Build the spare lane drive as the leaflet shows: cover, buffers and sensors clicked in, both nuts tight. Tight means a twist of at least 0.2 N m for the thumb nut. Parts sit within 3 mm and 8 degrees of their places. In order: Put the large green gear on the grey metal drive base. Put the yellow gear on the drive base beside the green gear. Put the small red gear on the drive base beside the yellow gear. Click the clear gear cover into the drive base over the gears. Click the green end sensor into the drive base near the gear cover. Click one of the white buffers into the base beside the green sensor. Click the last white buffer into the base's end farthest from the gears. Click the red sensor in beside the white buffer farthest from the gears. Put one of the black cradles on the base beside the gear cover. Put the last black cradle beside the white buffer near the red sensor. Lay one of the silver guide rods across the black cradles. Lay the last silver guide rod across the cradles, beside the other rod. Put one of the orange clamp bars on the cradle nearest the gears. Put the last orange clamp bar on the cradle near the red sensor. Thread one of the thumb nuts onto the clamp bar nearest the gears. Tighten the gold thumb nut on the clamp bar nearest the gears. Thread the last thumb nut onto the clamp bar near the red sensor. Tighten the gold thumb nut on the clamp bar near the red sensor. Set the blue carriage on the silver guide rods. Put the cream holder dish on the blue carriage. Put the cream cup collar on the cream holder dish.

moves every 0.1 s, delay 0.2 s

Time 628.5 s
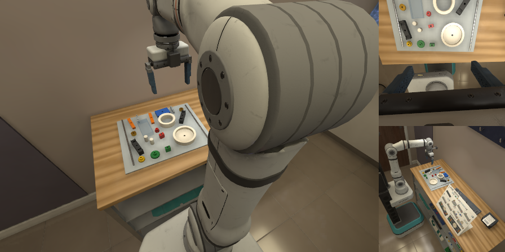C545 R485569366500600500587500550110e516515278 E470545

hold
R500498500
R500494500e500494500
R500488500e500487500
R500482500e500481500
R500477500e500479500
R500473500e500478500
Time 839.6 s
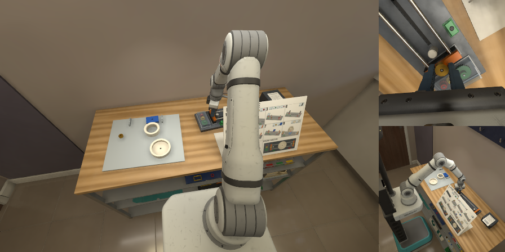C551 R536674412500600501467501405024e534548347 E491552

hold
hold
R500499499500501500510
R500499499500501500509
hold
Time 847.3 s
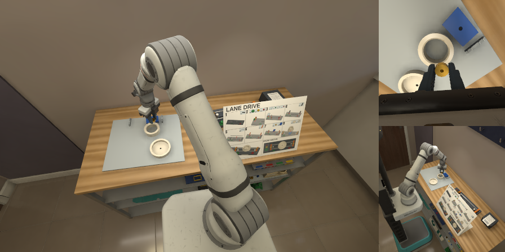C551 R456665393500600500543500590025e495545334 E491552

R561499515500482499500
R561499515500481499500
R561500515500481499500
R561500516500481500500
R561500515500481500500
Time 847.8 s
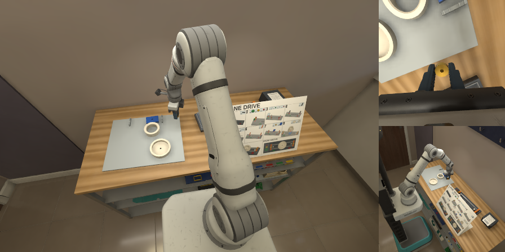C551 R488665401499600500511500599025e511542338 E491552

R561499515500481499500
R561499515500481499500
R561500515500482499500
R561500515500482500500
R561500515500483500500
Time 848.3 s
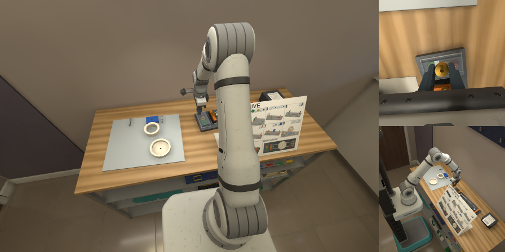C551 R520665409500600500477500597025e528543343 E491552

R561500515501483500500
R561500515501484499500
R561500515500484499500
R560499516500485499500
R561500516500486500500
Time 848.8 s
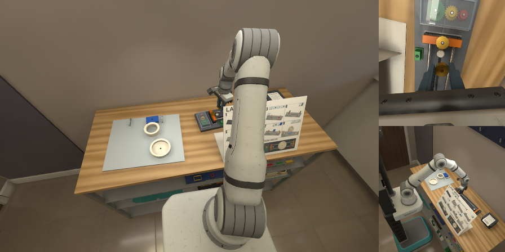C551 R552665417500600500449500586025e544549347 E491552

R561500515500488500500
R561500515501489500500
R560500515501490500500
R558500514500491499500
R551501512500494499500
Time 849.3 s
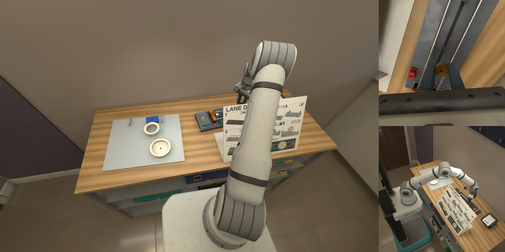C551 R584665426499600500430499572025e561560351 E491552

R542502510
R530504508
R520506505
R510505503
hold
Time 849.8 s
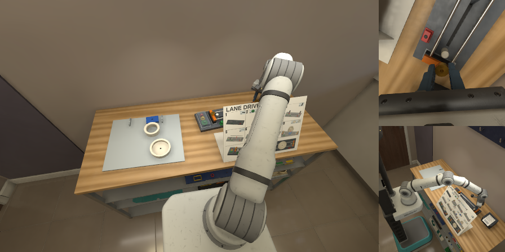C551 R606667431500600500425500566025e571572354 E491552

hold
hold
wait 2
R500502499
R500504499
R500506499
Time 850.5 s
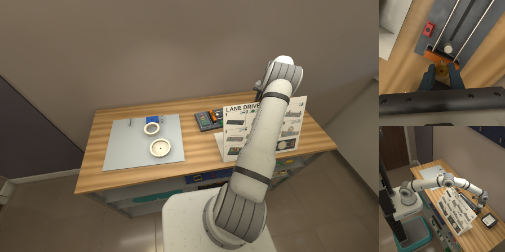C551 R608668432500600500425500567025e572573354 E491552

R500505500
R500505500
R500505500
R500506500
R499506500
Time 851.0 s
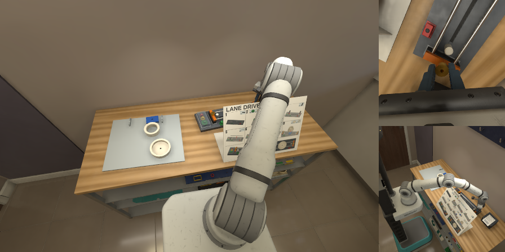C551 R608671432500600500425500567025e572575355 E491552

R499506500
R500505500
hold
hold
R500502500500523500500
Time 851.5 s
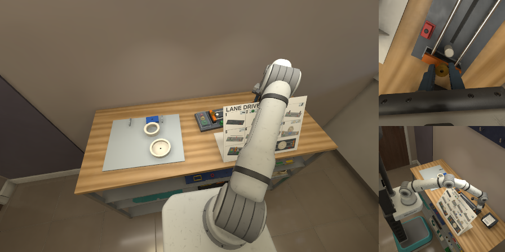C551 R608673432500600501425500567025e572576356 E491552

R500502500500545500500
R500502500500556500500
R500502500501557500500
R500502500501557500500
R500502499500557500500
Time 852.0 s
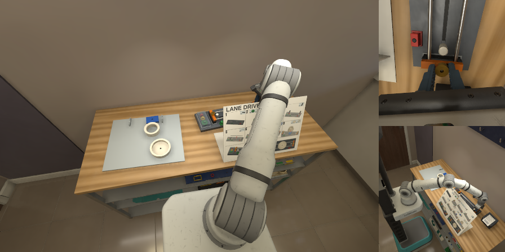C551 R608673432500600500477500597025e572576355 E491552

R500502499500557501500
R500501499500557501500
R500501499500557500500
R500501499500557500500
R500501499500557500500
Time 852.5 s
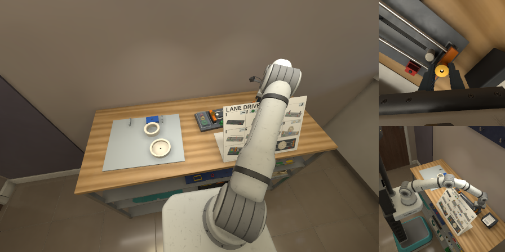C551 R608673432500600501571499571025e572576355 E491552

R500501499500557500500
R500501499500557500500
R499501499500557500500
R499501499500557501500
R499501499500557501500
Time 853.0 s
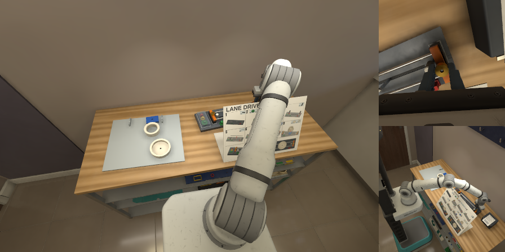C551 R608673432501600501597500476025e572576355 E491552

R499501499500556501500
R499501499500556501500
R499501499500557500500
R499501499500557500500
R499501499500557500500
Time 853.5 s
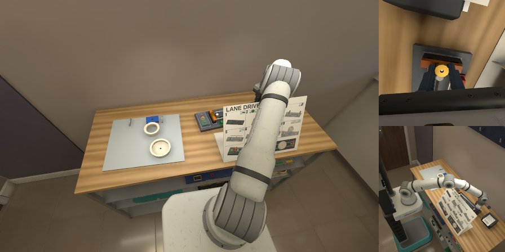C551 R608673432500600500531500405024e572576355 E491552

R499501499500557501500
R499501499501557500500
R499501500501556500500
R499501500500556500500
R499501500500557500500
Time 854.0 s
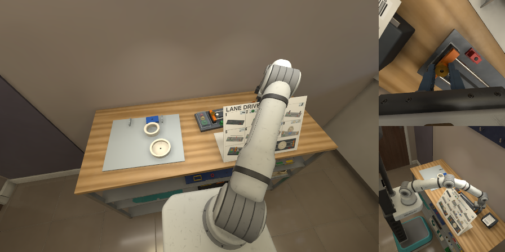C551 R608673432500600501435501424024e572576355 E491552

R499501500500557500500
R499501500500553500500
R499501500500534500500
hold
hold
